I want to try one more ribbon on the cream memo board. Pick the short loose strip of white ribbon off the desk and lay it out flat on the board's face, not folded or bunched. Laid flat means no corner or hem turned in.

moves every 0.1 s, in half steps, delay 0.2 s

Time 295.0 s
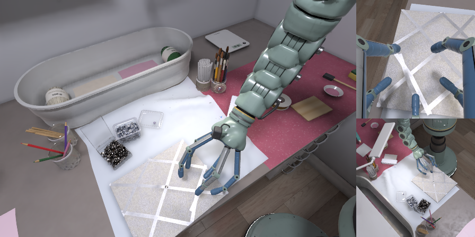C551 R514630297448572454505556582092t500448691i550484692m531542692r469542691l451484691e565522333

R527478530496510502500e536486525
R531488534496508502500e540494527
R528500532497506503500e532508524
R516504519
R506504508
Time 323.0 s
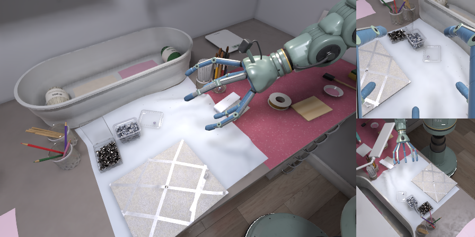C551 R519598341418557503549567556158t500414692i580474692m550569692r450569692l419474692e600503340

hold
hold
hold
hold
hold
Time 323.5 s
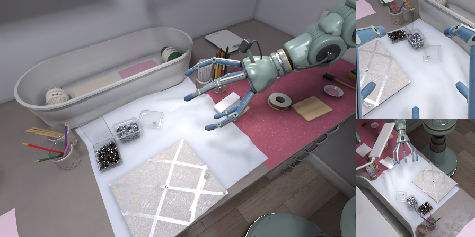C551 R519598341418557503549567556158t500414692i580474692m550569692r450569692l419474692e601503340

hold
hold
hold
hold
hold
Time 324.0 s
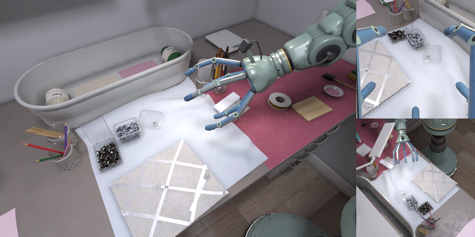C551 R519598341418557503549567556158t500414692i580474692m550569692r450569692l419474692e601503340

hold
hold
hold
hold
hold
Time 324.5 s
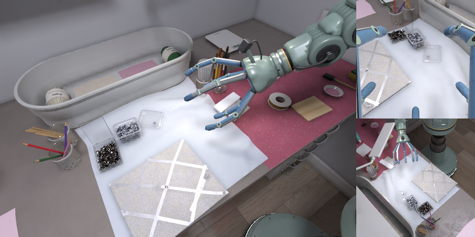C551 R519598341418557503549567556158t500414692i580474692m550569692r450569692l419474692e601503340

hold
hold
hold
hold
hold
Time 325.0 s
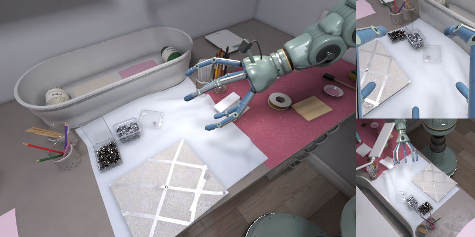C551 R519598341418557503549567556158t500414692i580474692m550569692r450569692l419474692e600503340

hold
hold
hold
hold
hold
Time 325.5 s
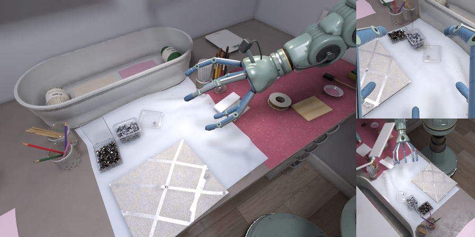C551 R519598341418557503549567556158t500414692i580474692m550569692r450569692l419474692e601503340

done
